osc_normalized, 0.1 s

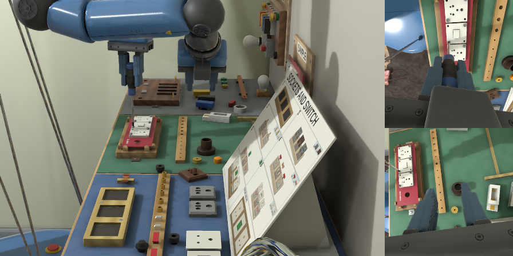R 509 -175 181, 0 67 -75, 100 0 -1, 37. L 349 -38 149, 0 0 -100, 97 -24 0, 22. Base. Camera 487 -1382 510, 0 94 -34, 100 0 1

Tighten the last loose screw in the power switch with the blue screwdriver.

[0.000, 0.000, 0.000, 0.000, 0.000, 0.000, 0.21, 0.001, 0.002, 0.000, 0.008, 0.000, -0.327, 1.00, 0.000, 0.000, 0.000]
